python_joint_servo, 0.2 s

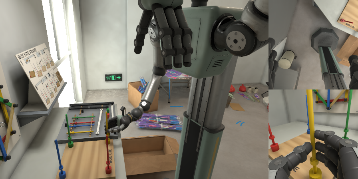R joints -29 27 -27 91 20 35 108, 400 -187 107, 94 34 1, 34 -94 2, 2, tips 0 -10 145, 23 10 147, 0 9 146, -23 9 146. L joints 163 35 -138 112 -76 51 -122, 439 260 603, 0 0 -100, 0 -100 0, 126, tips 0 76 145, 23 -74 147, 0 -74 147, -23 -74 147. Torso joints 914. Base. Camera 657 570 670, -44 -81 -38, -88 47 2
right.servo_j([-0.514, 0.467, -0.476, 1.583, 0.357, 0.604, 1.885])
right.gripper.move(0.002)
right.move_thumb(0.000, -0.010, 0.145)
right.move_index(0.023, 0.010, 0.147)
right.move_middle(0.000, 0.009, 0.146)
right.move_ring(-0.023, 0.009, 0.146)
left.servo_j([2.837, 0.612, -2.409, 1.950, -1.324, 0.892, -2.130])
left.gripper.move(0.126)
left.move_thumb(0.000, 0.076, 0.145)
left.move_index(0.023, -0.074, 0.147)
left.move_middle(0.000, -0.074, 0.147)
left.move_ring(-0.023, -0.074, 0.147)
torso.move(0.914)
base.move(0.000, 0.000, 0.000)

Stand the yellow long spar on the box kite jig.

right.servo_j([-0.518, 0.476, -0.475, 1.590, 0.348, 0.593, 1.887])
right.gripper.move(0.000)
right.move_thumb(0.000, 0.016, 0.130)
right.move_index(0.023, -0.006, 0.140)
right.move_middle(0.000, -0.006, 0.139)
right.move_ring(-0.023, -0.006, 0.139)
left.servo_j([2.835, 0.609, -2.410, 1.944, -1.324, 0.894, -2.133])
torso.move(0.913)
